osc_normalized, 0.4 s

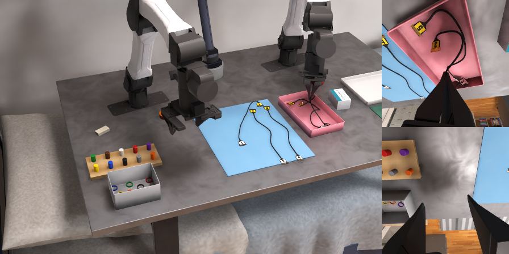R 400 -296 120, 7 0 -100, -2 100 0, 75. L 372 155 67, 25 -19 -95, 65 76 2, 2. Camera 1390 -771 919, -72 36 -59, 45 89 -1

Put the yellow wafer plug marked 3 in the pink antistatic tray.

[0.000, 0.000, 0.000, 0.000, 0.000, 0.000, -1.00, 0.019, 0.021, -0.158, 0.096, 0.073, -0.427, 0.95]
